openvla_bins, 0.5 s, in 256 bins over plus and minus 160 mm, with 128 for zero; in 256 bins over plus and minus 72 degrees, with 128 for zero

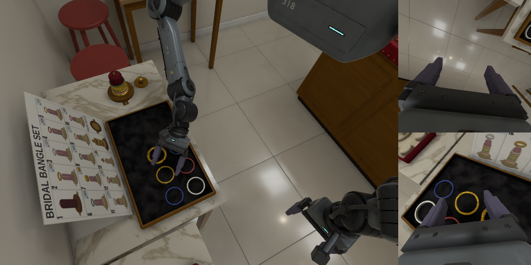R -118 120 804, -33 92 22, -91 -37 16, 82. L 272 241 569, -9 48 87, -59 -73 34, 94. Base. Camera 829, 5 -49 -87

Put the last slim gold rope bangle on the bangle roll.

124 141 136 128 128 128 222 128 128 128 128 128 128 255 128 128 128
